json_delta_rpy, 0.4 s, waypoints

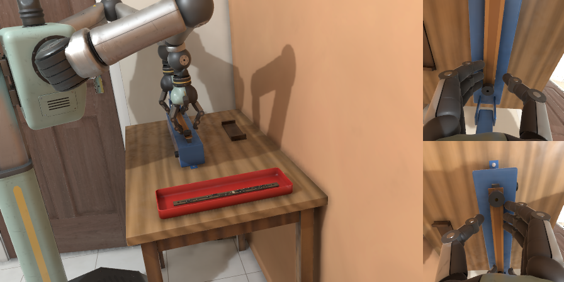R 446 -113 117, 0 0 -100, -95 31 0, 34, tips 0 -27 145, 23 28 147, 0 25 146, -23 24 146. L 499 91 117, 0 0 -100, -95 30 0, 34, tips 0 26 145, 23 -24 146, 0 -25 146, -23 -29 147. Base. Camera -81 -1224 554, 45 81 -38, 85 -52 -9

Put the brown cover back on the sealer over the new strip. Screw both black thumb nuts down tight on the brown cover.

{"right": {"position": {"x": -23.6, "y": -23.4, "z": -0.2}, "rotation": {"roll": 0.3, "pitch": -0.2, "yaw": -0.3}, "grip": 0.26, "thumb": {"thumb_x": 0.0, "thumb_y": 0.7, "thumb_z": -0.8}, "index": {"index_x": 0.0, "index_y": -3.6, "index_z": -1.1}, "middle": {"middle_x": 0.0, "middle_y": -0.6, "middle_z": 0.5}, "ring": {"ring_x": 0.0, "ring_y": 0.4, "ring_z": 0.1}}, "left": {"position": {"x": 23.0, "y": 20.7, "z": 0.7}, "rotation": {"roll": -0.1, "pitch": 0.1, "yaw": -0.3}, "grip": 0.26, "thumb": {"thumb_x": 0.0, "thumb_y": 0.2, "thumb_z": 0.8}, "index": {"index_x": 0.0, "index_y": -0.2, "index_z": 0.3}, "middle": {"middle_x": 0.0, "middle_y": 1.2, "middle_z": -0.4}, "ring": {"ring_x": 0.0, "ring_y": 4.9, "ring_z": -1.0}}}
